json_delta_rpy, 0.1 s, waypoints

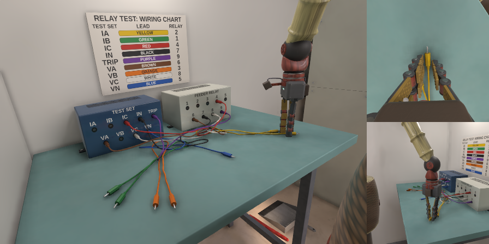R 457 -359 20, 0 0 -100, -66 75 0, 18. Base. Camera 138 338 309, 76 -56 -32, -61 -79 -7

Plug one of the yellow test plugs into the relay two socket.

{"arm": {"position": {"x": 0.2, "y": 0.5, "z": -1.4}, "rotation": {"roll": 0.2, "pitch": -0.3, "yaw": 0.7}, "grip": 0.06}, "base": {"forward": 0.2, "left": -0.1, "turn_left": 0.0}}
